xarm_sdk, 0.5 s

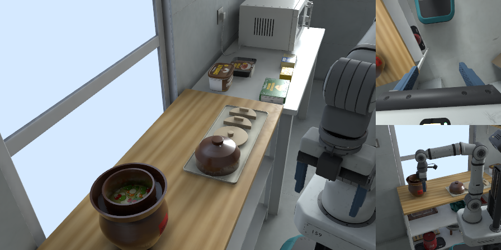R 414 -3 358, 0 0 -100, 3 100 0, 88. Base. Camera 897 76 819, -65 -52 -56, -60 80 -5
arm.set_servo_cartesian([413.6, -3.3, 358.1, 179.8, 0.0, 178.2])
arm.set_gripper_position(678)
base.move(0.0, 0.0, 0.0)

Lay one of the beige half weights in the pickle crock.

arm.set_servo_cartesian([391.4, -115.3, 315.4, 180.2, -0.2, 166.3])
arm.set_gripper_position(280)
base.move(0.3, 0.0, 0.0)
